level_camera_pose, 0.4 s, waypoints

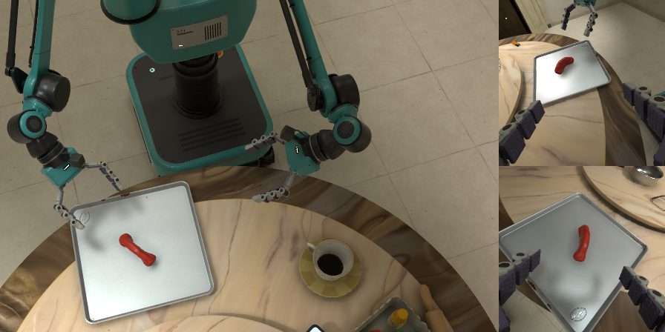R -316 1380 599, 57 68 -46, -63 0 -78, 116. L 34 1294 648, -82 56 -10, -12 0 99, 116. Camera 1501, 2 89 46, 100 -2 0
R421845400557568454437500422116 L509824412418556490488500599116

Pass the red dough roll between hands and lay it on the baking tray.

done
